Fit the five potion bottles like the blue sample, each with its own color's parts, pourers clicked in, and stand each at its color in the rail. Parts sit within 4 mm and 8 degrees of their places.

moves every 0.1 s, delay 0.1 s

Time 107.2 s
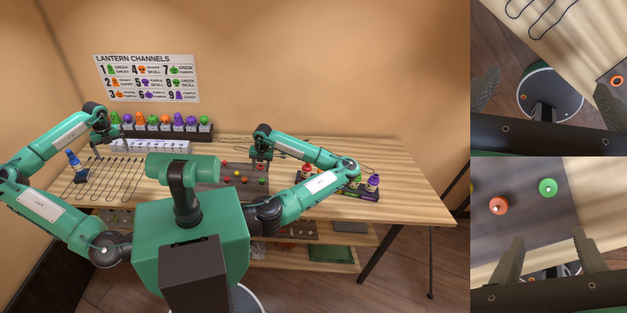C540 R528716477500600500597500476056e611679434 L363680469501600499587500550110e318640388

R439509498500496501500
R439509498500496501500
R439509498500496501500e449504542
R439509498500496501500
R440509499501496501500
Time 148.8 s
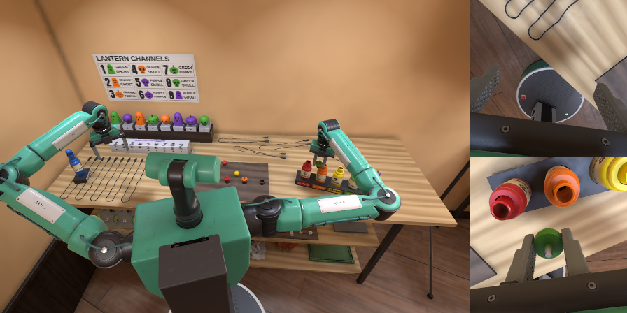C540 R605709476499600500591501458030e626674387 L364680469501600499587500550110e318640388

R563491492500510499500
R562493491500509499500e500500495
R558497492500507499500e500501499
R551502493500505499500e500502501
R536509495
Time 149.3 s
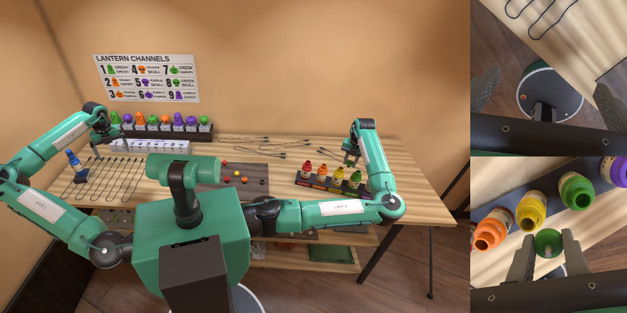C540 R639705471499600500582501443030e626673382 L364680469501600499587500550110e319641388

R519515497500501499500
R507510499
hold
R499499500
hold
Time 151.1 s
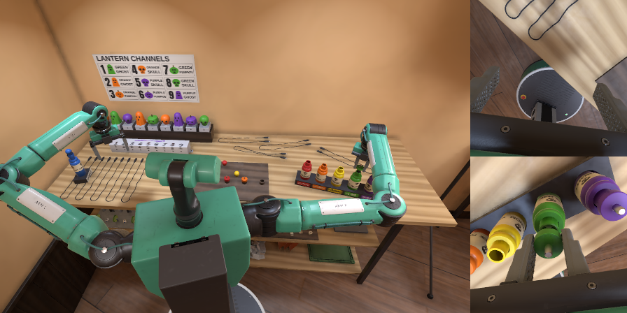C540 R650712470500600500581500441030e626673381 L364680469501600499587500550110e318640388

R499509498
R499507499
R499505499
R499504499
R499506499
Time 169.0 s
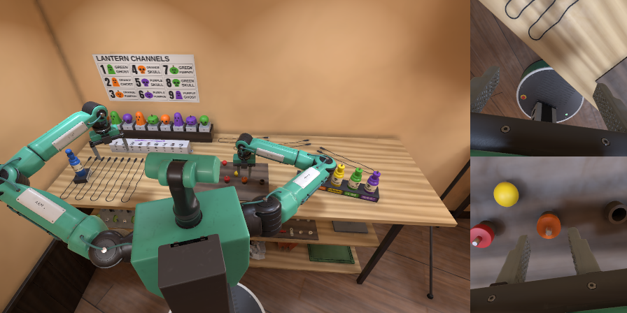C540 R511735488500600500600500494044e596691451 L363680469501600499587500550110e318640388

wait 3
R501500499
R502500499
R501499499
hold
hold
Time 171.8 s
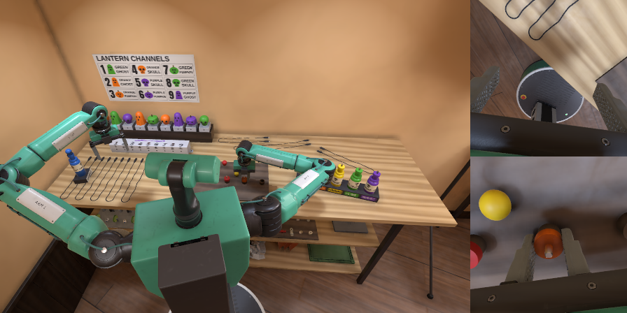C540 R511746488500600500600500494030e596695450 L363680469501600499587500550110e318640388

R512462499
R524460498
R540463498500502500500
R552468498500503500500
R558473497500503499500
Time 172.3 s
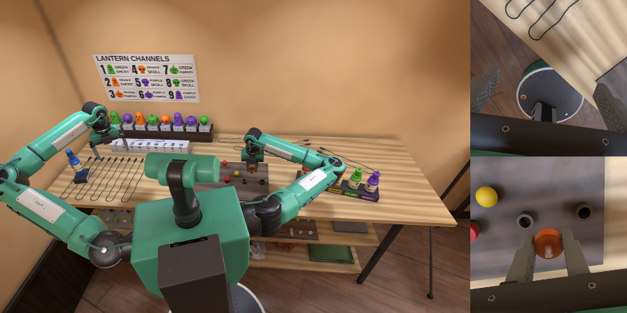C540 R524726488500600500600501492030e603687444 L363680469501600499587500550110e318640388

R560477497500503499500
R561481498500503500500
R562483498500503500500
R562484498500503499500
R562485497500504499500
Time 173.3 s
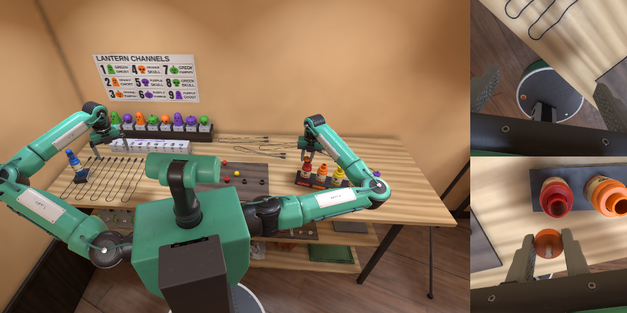C540 R592708485499600500598501480030e624676401 L364680468501600499587500550110e318640388

R551498497500502499500
R535505498e502501492
R520511499
R508508499
hold
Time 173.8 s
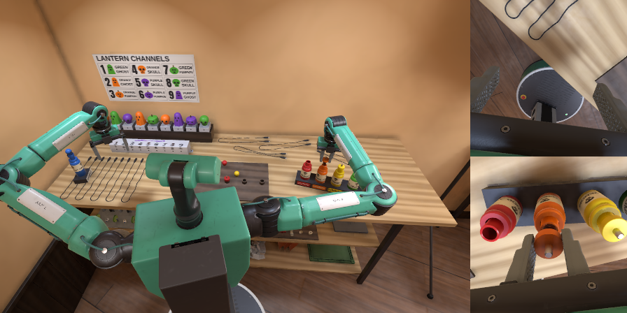C540 R612710484500600500598500478030e625674394 L364680469501600499587500550110e319641388

hold
hold
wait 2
R498499499
hold
hold
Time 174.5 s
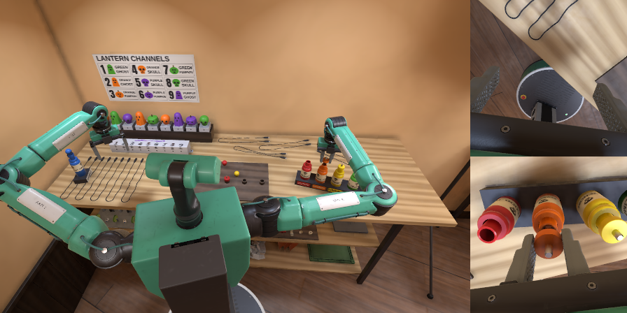C540 R612710484500600500598500478030e625674393 L364680469500600499587500550110e319641388

hold
R499500499
R499502499
R499506498
R499510498
R499510499
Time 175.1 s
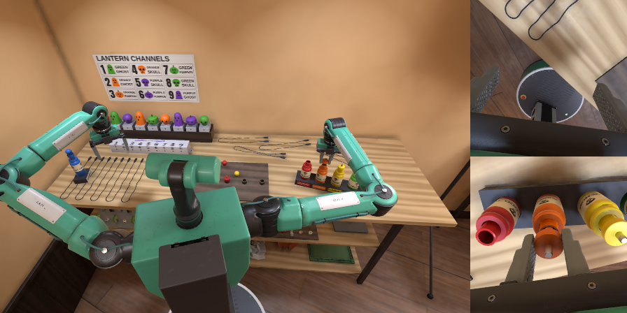C540 R612713484500600500598500478030e625674393 L364680469501600499587500550110e319641388

R499508499
R499506499
R499505499
R499505499
R500506499
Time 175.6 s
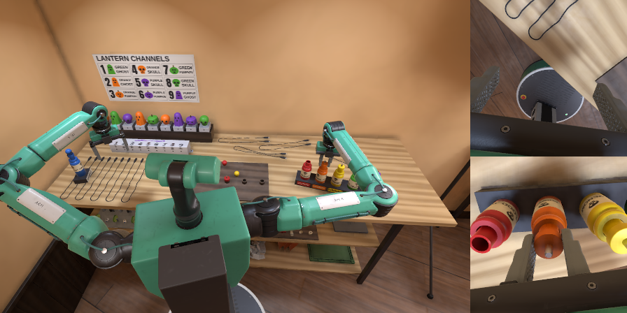C540 R612716484500600500598500478030e625674392 L363680468501600499587500550110e319641388

R500506499
hold
R499503499
R499500499
R500497499
R499494499
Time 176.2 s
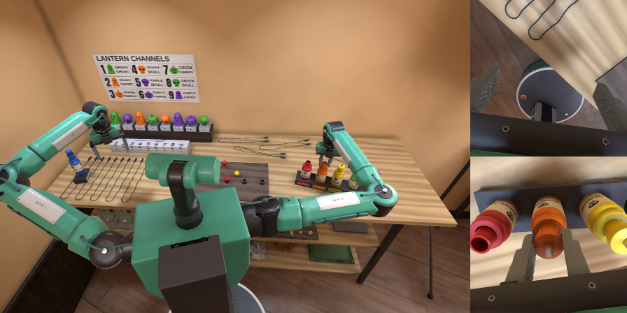C540 R612716484500600500598500478030e625674392 L364680469501600499587500550110e319641388

R499494499
R499496499
hold
hold
R499501499
R499503499
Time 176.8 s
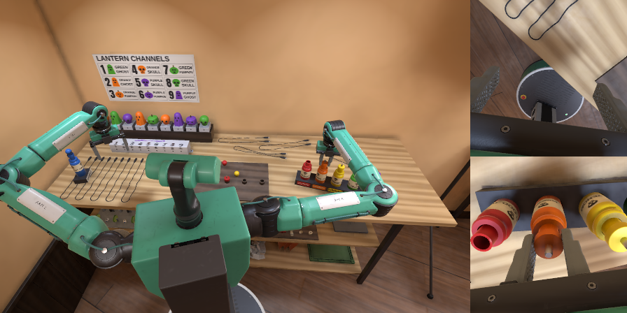C540 R612715484500600500598500478030e625674392 L364680469500600499587500550110e319641388

hold
R499500498500500500514
hold
hold
R500499499
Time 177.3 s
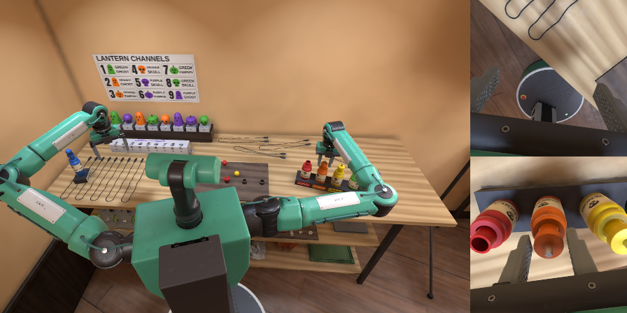C540 R612716484500600500598500478044e625674392 L364680469501600499587500550110e319641388

R500496499
R499486499
R499474499
R497466499
R493465499
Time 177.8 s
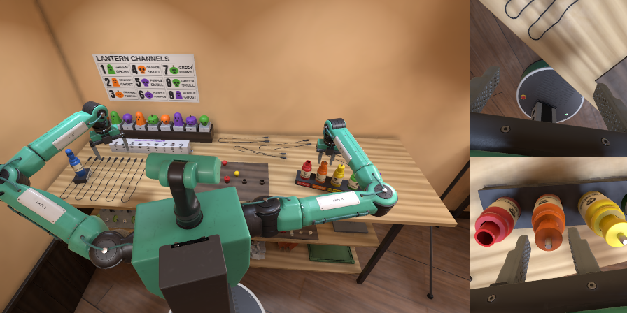C540 R612711484500600500598500478044e625674393 L364680469500600499587500550110e319641388

R480474500
R465485500500499500500
R452494501
R444501501500498500500
R441507501500498500500
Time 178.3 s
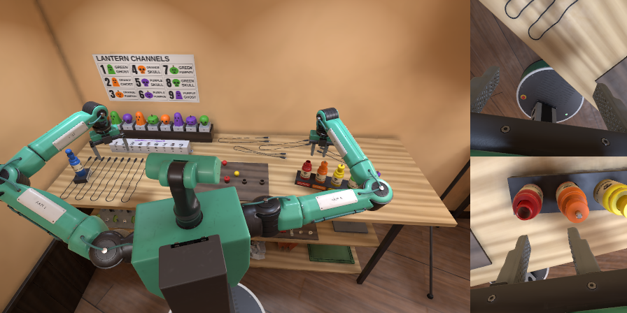C540 R598700485500600500598500479044e624675400 L364680469500600499587500550110e319641388

R440509501500498500500e492505528
R440511501500497500500e490504532
R441513501500497501500e488504533 Le501498501
R441514501500497501500
R442514501
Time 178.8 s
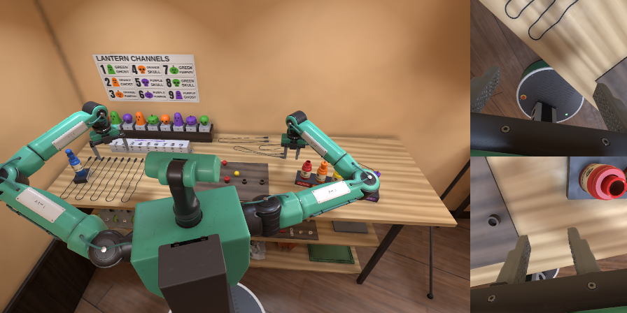C540 R566706486501600500599499483044e620678416 L364680469500600499587500550110e318640388

R442515501500498501500
R442515501500497501500
R442516501500497500500
R442516501500498500500e469509542
R442517501500498501500e465508541
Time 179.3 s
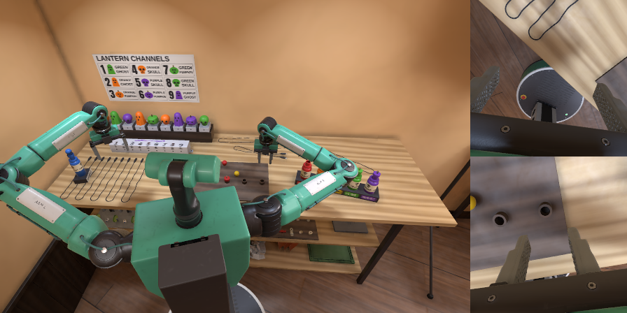C540 R534714488500600500599500488044e608683437 L363680469501600499587500550110e319640388

R443517501501497501500
R444518501501497500500
R444519501500498500500
R447521500500498501500
R454523500
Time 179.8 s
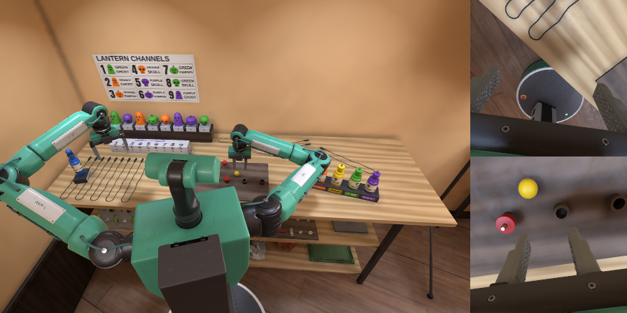C540 R503724490501600500600499492044e588689458 L363680469501600499587500550110e319640388

R469522500
R482519500
R493511499
hold
hold
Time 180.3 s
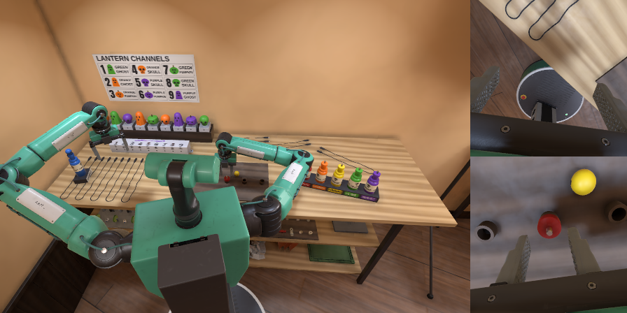C540 R487735490500600500600500493044e576695465 L363680469501600499587500550110e319640388

hold
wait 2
R501499500
R502500500
hold
R501499499
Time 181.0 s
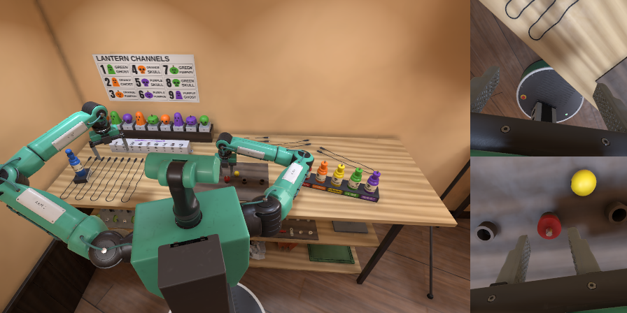C540 R487735490500600500600500493044e576695465 L363680468501600499587500550110e319640388

hold
hold
R500508499
R500518499
R501521499
R501518499
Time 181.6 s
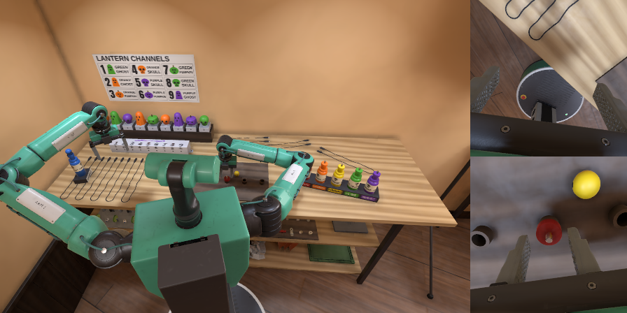C540 R487740490500600500600500493044e576697465 L363680468501600499587500550110e319640388

R500513498
R500508499
R501504499
hold
hold
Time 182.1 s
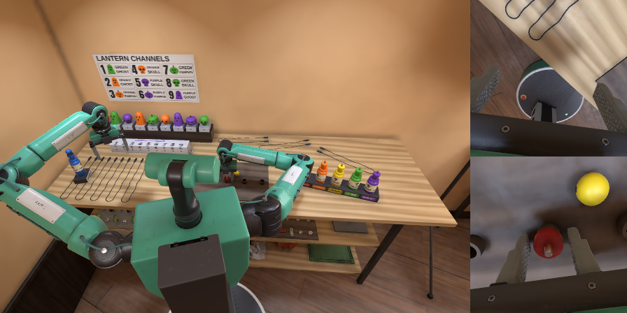C540 R488746490500600500600500493044e577700464 L363680468501600499587500550110e319640388

R500499499500500500460
R500499499500500500460
R500499499500500500466
hold
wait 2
R500486500
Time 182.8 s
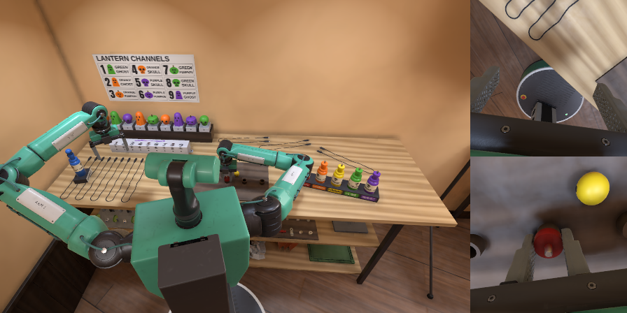C540 R488746490500600500600500493030e577700464 L363680468501600499587500550110e319640388

R502473500
R509466499
R520465499
R535467500
R547470500
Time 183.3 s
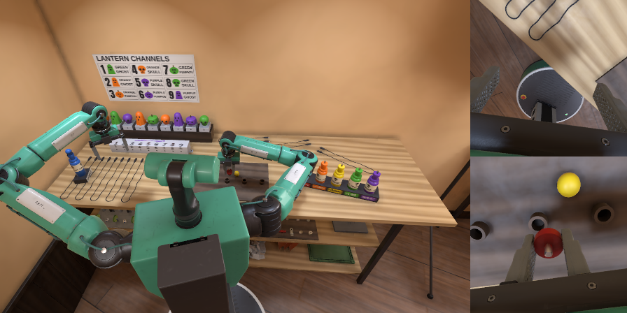C540 R493731490500600500600500494030e580694463 L363680468501600499587500550110e319640388

R555474500e539482472
R557479500
R558481500
R558483500
R558484500
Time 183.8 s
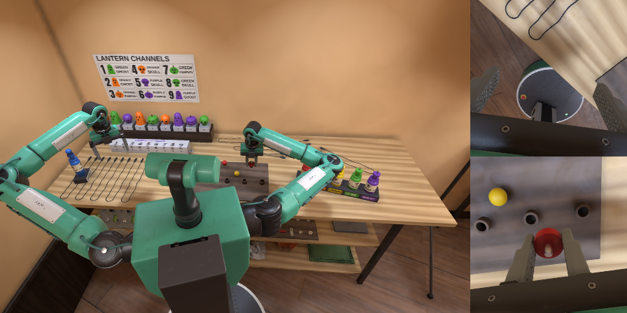C540 R527718490499600500600501494030e604685442 L363680468501600499587500550110e319640388

R558484500
R559485501
R559486500
R559487500
R558487500
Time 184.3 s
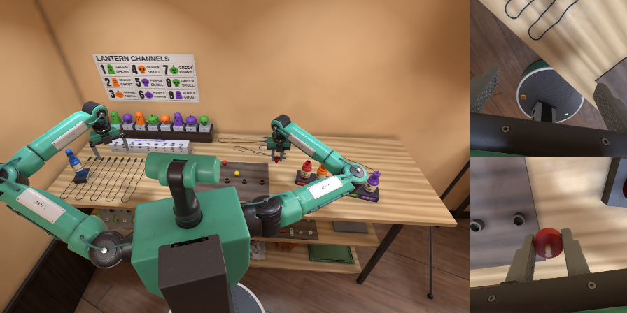C540 R556711490499600500600501494030e615681425 L364680469501600499587500550110e319640388

R559489500
R558490500
R553493500
R546498500
R532506500
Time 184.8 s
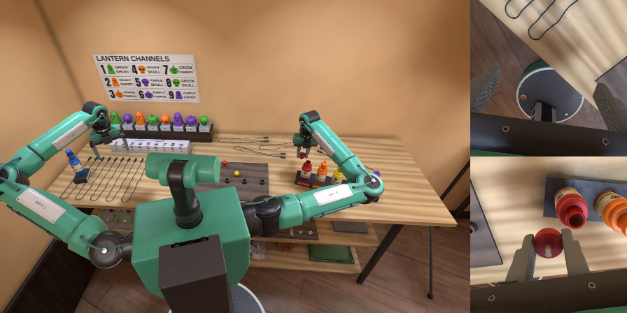C540 R589707490499600500600501493030e623677407 L364680468501600499587500550110e319640388

R518511499
R507508499
hold
hold
hold
hold
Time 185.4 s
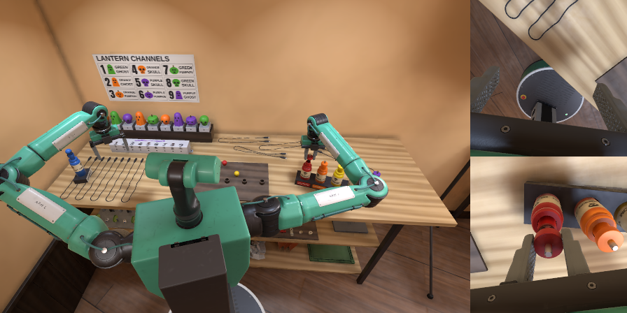C540 R594710490500600500600500493030e623676404 L364680469501600499587500550110e319640388

hold
R497498499
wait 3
R500500498
R500503498
R500507498
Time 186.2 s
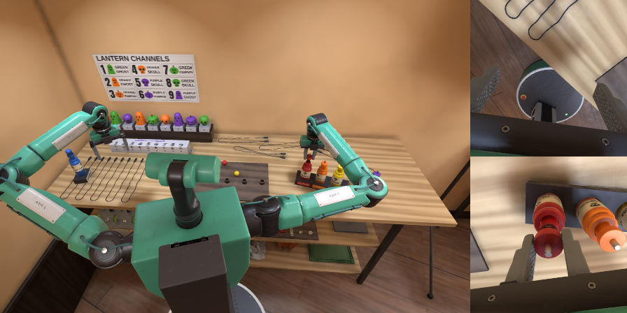C540 R593710490500600500600500493030e623677404 L364680469501600499587500550110e319640388

R500511499
R500510499
R499508499
R499506499
R500505499
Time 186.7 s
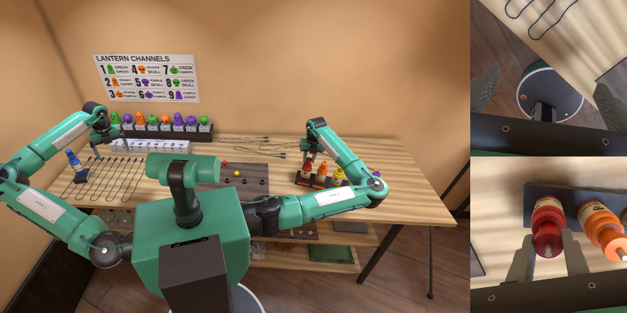C540 R593716490500600500600500493030e623676403 L364680469501600499587500550110e319640388

R500506499
R500507499
hold
hold
R500504499
R500501499
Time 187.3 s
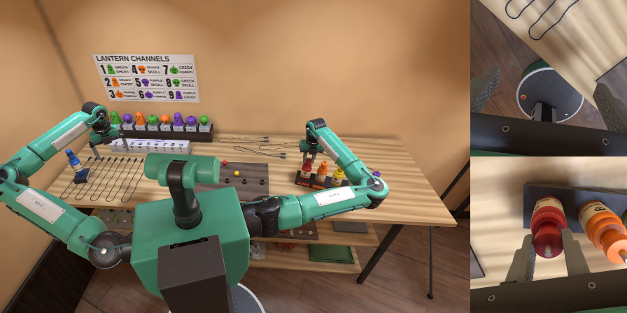C540 R593716490500600500600500493030e624676403 L363680468501600499587500550110e319640388

R500497499
R500495499
R500494499
hold
hold
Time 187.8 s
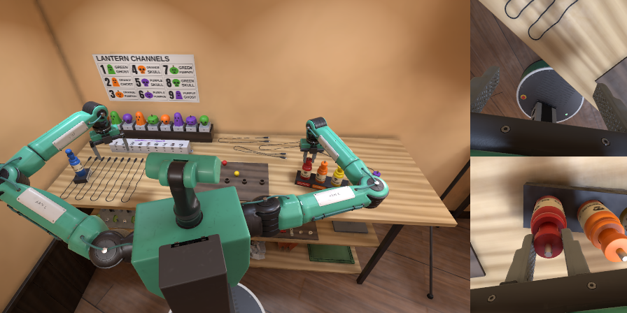C540 R593715490500600500600500493030e623676403 L364680469500600499587500550110e319640388

hold
R499502499
R499505499
hold
R500500498500500500514
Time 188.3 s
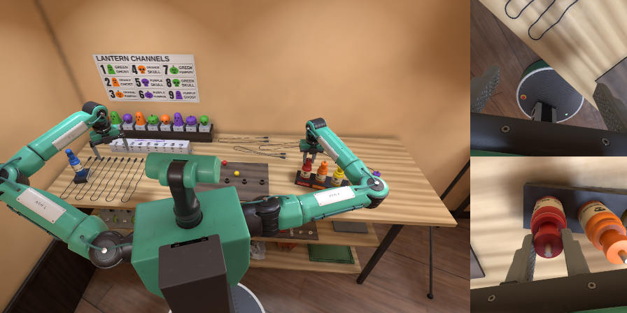C540 R593716490500600500600500493030e624676403 L364680468501600499587500550110e319640388

hold
hold
hold
R499496499
R499484499
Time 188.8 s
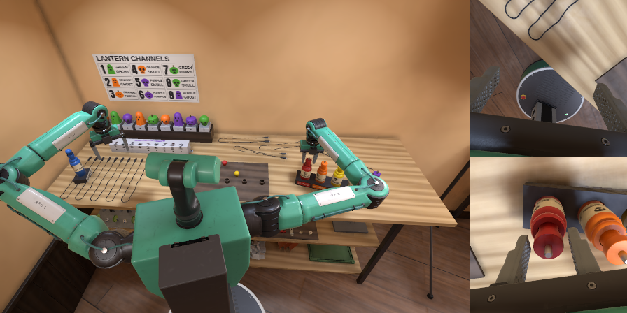C540 R593717490500600500600500493044e624676403 L364680469501600499587500550110e319640388

R499471499
R496465500
R490466501500501500500
R474474505500507500500
R458485508500514500500e489503533
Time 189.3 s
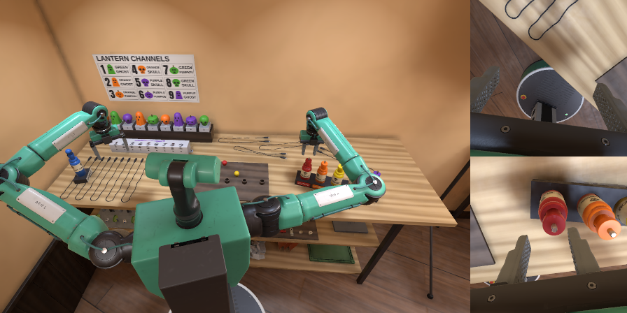C540 R590702491500600500600500491044e622677407 L364680468500600499587500550110e319640388

R451494510500522499500e487501534 Le501498501
R451500509500529500500
R456502508500532500500
R461504507500533500500
R463505507500533500500
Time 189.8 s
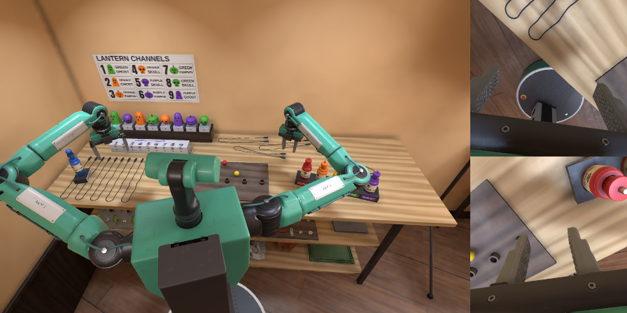C540 R566700497500600500584500446044e616678424 L364680469501600499587500550110e319639388

R463506507501533500500
R463506507501533500500
R463506507500533501500
R463507507500533501500
R463507507500533500500
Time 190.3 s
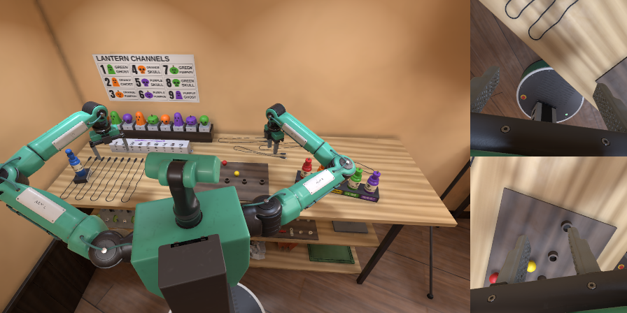C540 R546704502500600500537500407044e608681438 L363680469501600499587500550110e319639388

R463507507501533500500e480497524
R463507507501533500500e481492522 Le500503504
R464507506501533500500e479496522
R464508507500533500500e477500523
R464508507500533500500e474503523 Le500502502
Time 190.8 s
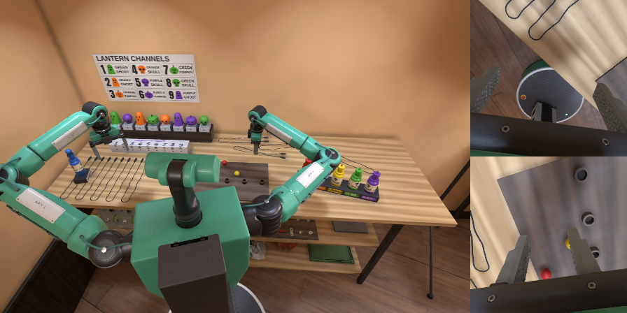C540 R526709506500600500475500403044e598680450 L363680468501600499587500550110e318640388

R464507507500533500500
R463508507501533500500
R464508507501533500500
R464507507501533500500
R464508507501534500500
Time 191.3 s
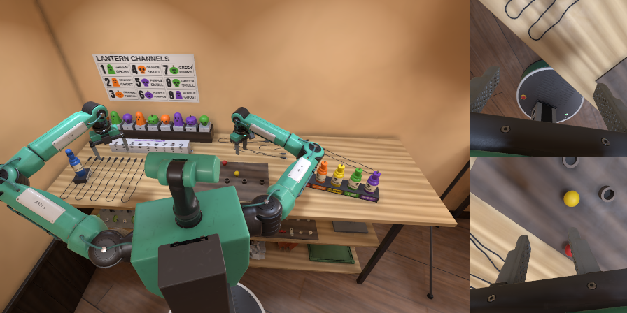C540 R506713511500600500423500436044e584681462 L363680469501600499587500550110e318641388

R463508507501533500500
R463508507500533501500
R464508507500533501500
R465508507501533500500
R464508507501533500500
